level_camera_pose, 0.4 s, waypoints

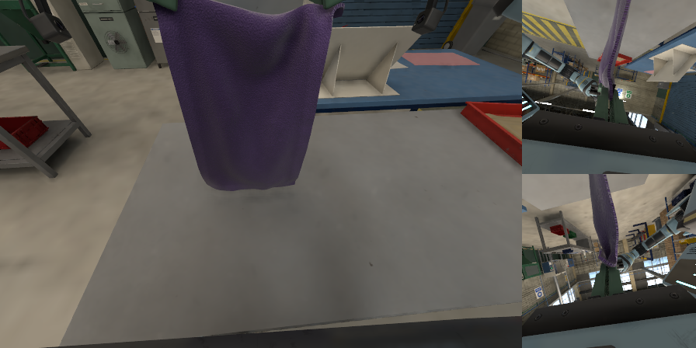R 96 28 356, -93 35 -13, 13 0 -99, 3. L -122 28 340, 92 37 11, -12 1 99, 5. Base. Head -3 48. Camera 477, 0 74 67, 100 0 0
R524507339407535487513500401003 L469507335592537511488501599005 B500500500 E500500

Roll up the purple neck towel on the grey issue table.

R524507339407535487513500401002 L469507335592536511488501599003 B548493503
